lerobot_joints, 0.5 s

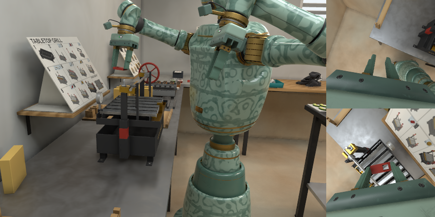R joints 116 22 -92 94 -113 99 12, 506 -39 365, 22 13 -97, 51 -86 0, 55. L joints 101 89 -65 120 134 -119 -129, 400 431 391, 37 0 -93, -32 -94 -13, 28. Torso joints 342. Base. Camera 798 988 484, -41 -87 -27, -91 42 3
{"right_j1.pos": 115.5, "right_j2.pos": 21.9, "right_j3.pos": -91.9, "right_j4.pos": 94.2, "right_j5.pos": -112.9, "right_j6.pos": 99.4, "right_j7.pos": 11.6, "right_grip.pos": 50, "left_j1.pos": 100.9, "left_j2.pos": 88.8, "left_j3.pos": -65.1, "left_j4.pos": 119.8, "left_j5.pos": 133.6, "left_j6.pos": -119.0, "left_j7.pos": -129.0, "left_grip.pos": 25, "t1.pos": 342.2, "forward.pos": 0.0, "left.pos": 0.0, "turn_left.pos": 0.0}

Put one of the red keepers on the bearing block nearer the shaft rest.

{"right_j1.pos": 113.8, "right_j2.pos": 9.6, "right_j3.pos": -90.8, "right_j4.pos": 82.1, "right_j5.pos": -108.2, "right_j6.pos": 95.9, "right_j7.pos": -8.1, "right_grip.pos": 41, "left_j1.pos": 100.9, "left_j2.pos": 88.9, "left_j3.pos": -65.1, "left_j4.pos": 119.8, "left_j5.pos": 133.6, "left_j6.pos": -118.9, "left_j7.pos": -129.2, "left_grip.pos": 25, "t1.pos": 342.2, "forward.pos": 0.0, "left.pos": -0.2, "turn_left.pos": 0.0}
